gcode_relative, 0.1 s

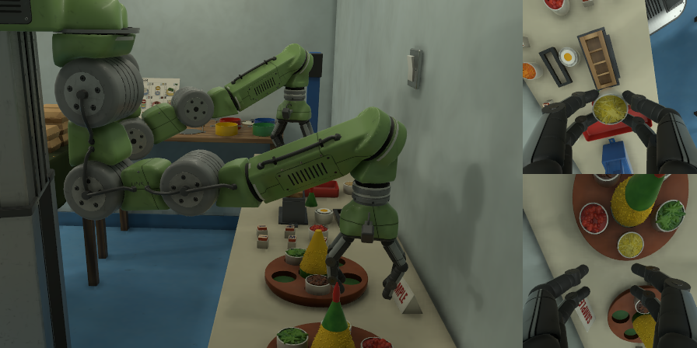R 498 -380 98, 0 1 -100, -91 41 0, 60, tips 18 -38 147, 18 39 146, -18 39 146, -18 -39 146. L 554 263 170, 0 0 -100, -84 54 0, 32, tips 18 24 146, 18 -23 146, -18 -23 146, -18 24 146. Base. Camera 155 -1112 514, 21 94 -28, 98 -22 1

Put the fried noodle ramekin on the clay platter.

T1 G91 G1 X4.0 Y-15.5 Z3.7 A0.0 B-0.1 C-0.3 S60.3
T2 G91 G1 X9.2 Y-23.0 Z4.2 A-0.2 B-0.2 C-1.7 S17.0
